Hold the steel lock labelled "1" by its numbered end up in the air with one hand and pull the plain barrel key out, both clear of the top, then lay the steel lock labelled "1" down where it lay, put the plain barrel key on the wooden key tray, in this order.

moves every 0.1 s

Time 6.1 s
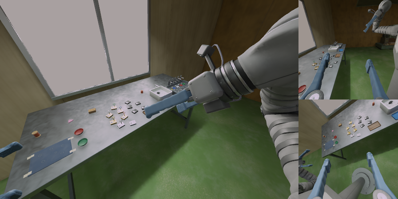C533 R512552311445573540580532551124e610553313 L411577281575507566563522426124e402638205

R500500500500500500490 L500500500500500500492
R497504505501499500500 L502505508499500501500
R491509514502496500481 L505512521497499503484
R485516524503493499500 L509520537494499505500
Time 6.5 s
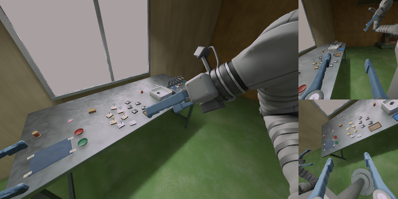C533 R511554314444573540579531553105e610554313 L412579285575510566563521425108e401638205

R479521532505490499489 L511526549491499506483
R476524537507488498500 L512530555489498508500e480494518
R474527539508486498490 L513533558488498510492e476492522
R474527540508485499500 L513533558487497511500e473489526
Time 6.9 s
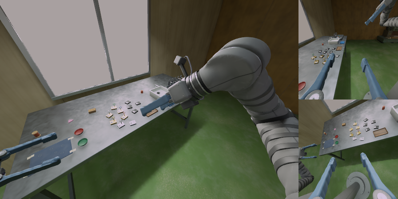C533 R503562326440571537571525566085e608563314 L416589304572525564562518424092e395636211

R474527539509484499491 L513533558486497511492e469485530
R475526538509483499500 L513533558486496512500e467482534
R476525537509483498494 L513534557485497513492e466479539
R476524536509483499500 L513534557485497513500e468476545
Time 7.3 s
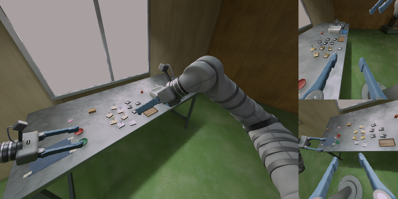C533 R494571339435570531556517581070e605572315 L421601324566545560562513422076e384630222

R477524534509483499500 L512534557485497513492e470474551
R477523533509483499500 L512534557485496513500e475473556
R478523533509484498500 L512534557485496513494e482472560
R479521531509485499500 L513534557485496513500e490474563
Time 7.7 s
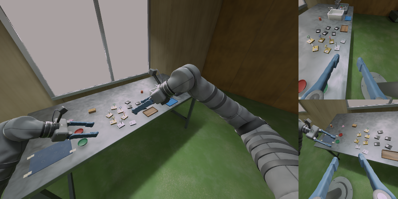C533 R486579350431568524539507592070e601578316 L425613343556564552562507422062e374621241

R481519527508487499500 L513534556486497512500e499476565
R487514519506490500500 L513535556486497512500e508479565
L513535556487497511500e516482564
R498502504 L514535555488497511500e522483562
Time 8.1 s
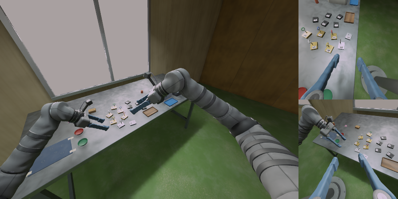C533 R482583356429567521528501596070e596580318 L430625363546579541564503423062e376613264

L515535554489497510500e521478558
L514534549490498509500e518475550
R500500500500500500500 L513532541492498507500e518479541
L509524528
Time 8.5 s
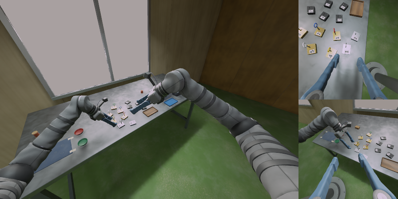C533 R482583356429567521529501596070e596580318 L434636379537588531565500424062e382605282

L506514515498499502500
L502505506500499501500
hold
L500500500
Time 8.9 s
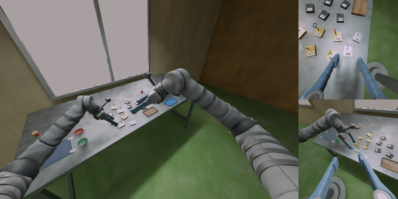C533 R482583356429567521529501596070e596580318 L435639381535588531566500425062e385604286

hold
L502508503e501500501
L507520508500499500500e504501503
L511530511
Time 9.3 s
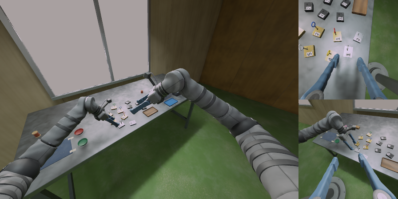C533 R482583356429567521529501596070e596580318 L437642383535588531566500425062e386605286

L512532512500499500500
L511528510
L509523509
L507518507
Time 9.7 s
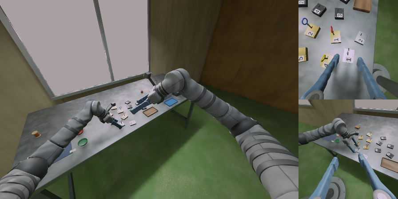C533 R482583356429567521529501596070e596580318 L440652386535588531567499425062e390607288

L505513505
L503509503
hold
hold
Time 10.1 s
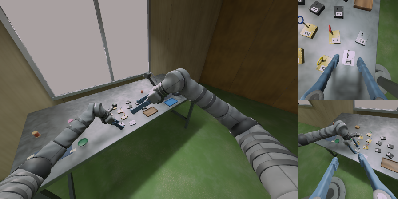C533 R482583356429567521529501596070e596580318 L441655387535588531567500425062e392609289

L500500500500499500460
L500500500500500500460
L500500500500500500460
hold
hold
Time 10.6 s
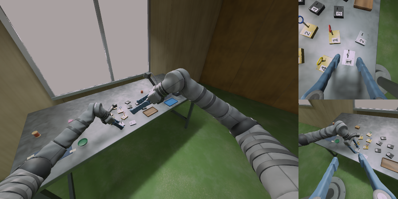C533 R482583356429567521529501596070e596580318 L441655387535588531567500426046e392609289

L500500500500500500460
L500500500500500500490
L500500500500500500490
L500500500500500500490
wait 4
R493506509502496499486 L500489500
R487513518505491499473 L500478500501500500500
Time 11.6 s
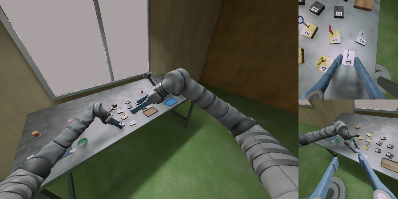C533 R481584357429567521528500596070e596580318 L441655387535588531567500426038e392609289

R480521528507486498500 L500470501503504500500
R476525533509483498461 L500469500505509499500
R474527537509482498500 L500470500508514499500e492493498
R472529538510482498492 L501470500510517498500
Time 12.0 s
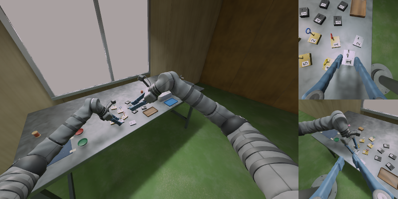C533 R474592367427567513509491599029e587581321 L441644387538587533561504420038e389605289

R471530539510482498500 L502473500511519498500
R470531539510483498500 L501474501512519498500
R470531537509485498500 L501473501512519498500
R471530533508487499500 L502473501512519498500
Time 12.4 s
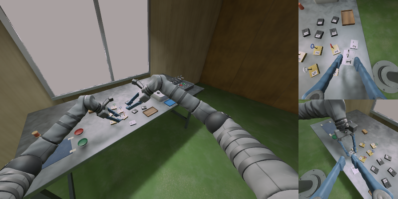C533 R463602381427568505488480597021e572580324 L442635387547581535542514410038e386603288

R474527526506490499500 L506476503511518498500
R478523519505492499500 L509481505510516498500
R486514511 L508489504
R493507505 L505495502
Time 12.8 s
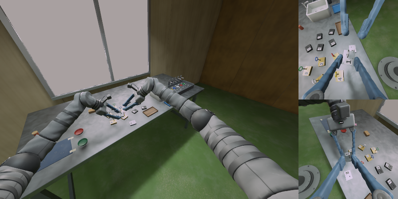C533 R456610388427569500477475594021e557578325 L444628389555576534524525406038e386600289

L501498501501501500500
hold
hold
R492507501
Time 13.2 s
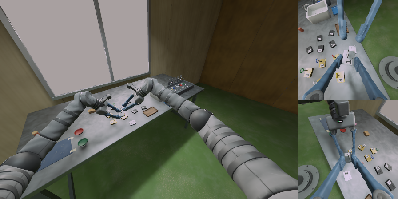C533 R455611388427569501477474594021e557578325 L445627389556576534523526406038e386600289

R483513501
R478518501499501500500
R480517500
R485514501500501500500
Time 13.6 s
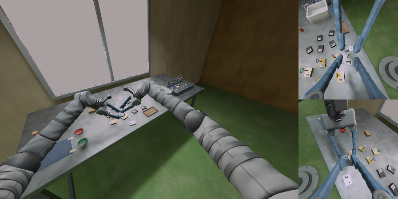C533 R449616389427569501478475594021e550579325 L445627389555576534523525406038e386600289

R488511500
hold
R497503500
hold
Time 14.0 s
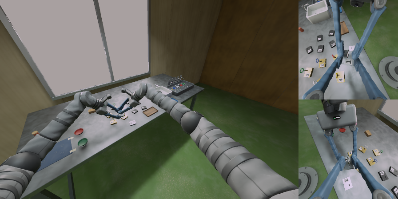C533 R446618389427569501478475594021e547579324 L445627389555576534523525406038e386600289

R500500500500500500479
hold
hold
hold
hold
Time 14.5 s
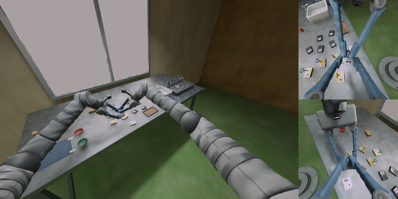C533 R446618389427569501478475594003e547579324 L445627389556576534523525406038e386600289

hold
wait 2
R499496499
R499493498
R498488497
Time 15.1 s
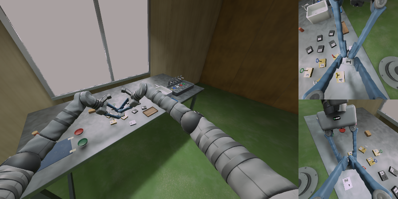C533 R446618388427569501478475594002e547579324 L444627389556576534523526406038e386600289

R498486496
R499485496
R501486496
R506488498
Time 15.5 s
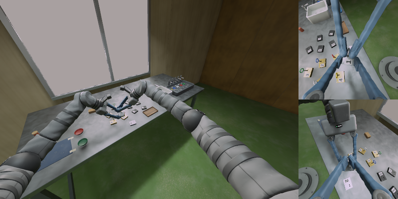C533 R445613387427569501478475594002e548577325 L445627389555576534523525406038e386600289

R509489499
R512491501e510501501
R513493501
R509496501
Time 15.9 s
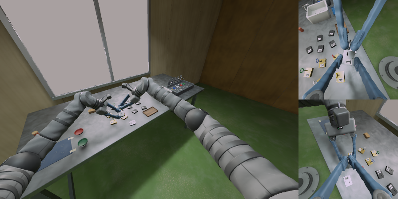C533 R449609387427569501478475594002e552577325 L445627389556576534523525406038e386600289

hold
hold
hold
R512505509503500497500 L496507497497495500500
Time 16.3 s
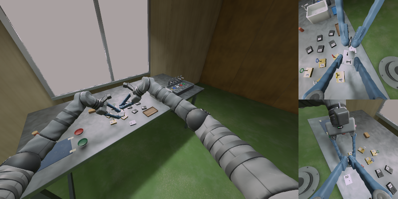C533 R450609387427569501478475594002e553577325 L445627389555576534523525406038e386600289

R523510519507500494500 L492514495494490501500
R537515529511500491500 L491521495491485501500
R542517534514500488500 L494523497490483501500
R544518535516500486500 L497524498489482502500
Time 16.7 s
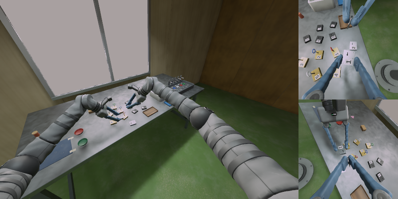C533 R462614397435575510474465590002e556575326 L442634387549580535539516409038e385602287

R543518535517500485500 L499524499489482502500e509509501
R540519532517500485500 L499524499489481502500
R539518532517500485500 L499525500489481502500
R538518531518500484500 L499525500490482502500
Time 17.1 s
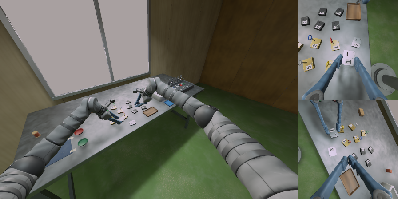C533 R476620408449582526467453582002e561573326 L442643387539585534558506419038e388605288

R539519531518500484500 L499525500491485501500
R539521531518500485500 L499524500494489501500
R538523531517500485500 L500522500
R539526532516500486500 L500518500
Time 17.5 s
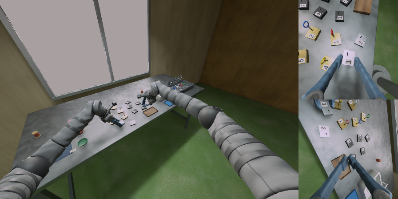C533 R489628419464582543457444571002e565574326 L441651387534588533568501426038e391607289

R537528530515500487500 L500514500
R530530524513500489500 L500511499
R522529517510500491500e501518496 L500508500
R511521509
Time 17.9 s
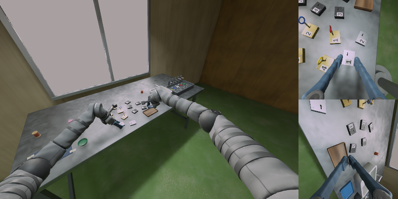C533 R498637427473580554450440563002e567578325 L441655387534588533568501426038e392609288

R505510504503500498500 L500502500
hold
hold
hold
L500501500499500500515
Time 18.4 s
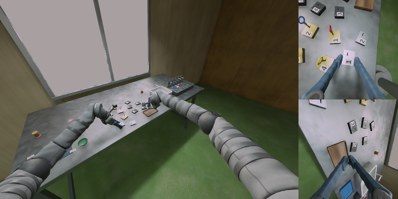C533 R500639428475579556449440561002e567580325 L441655387534588533568501426038e392609288

hold
hold
hold
hold
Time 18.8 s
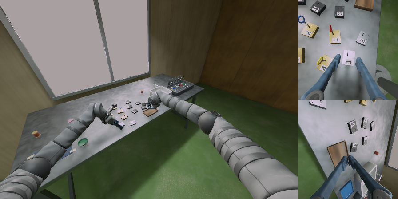C533 R500639428475579556449440561002e567580325 L441655387534588532568500426053e392609288

hold
R500502501 L500499499
R499510504 L497489496
R497519506 L492478492
R496524507 L487463487e481489492
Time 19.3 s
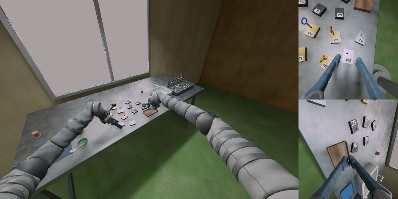C533 R499643429474579556449440561002e564582325 L440651385534588532568501426053e390608288

R497524506 L484456482
R499521504 L484452480
R500517502 L486452479
R499513501 L488457481
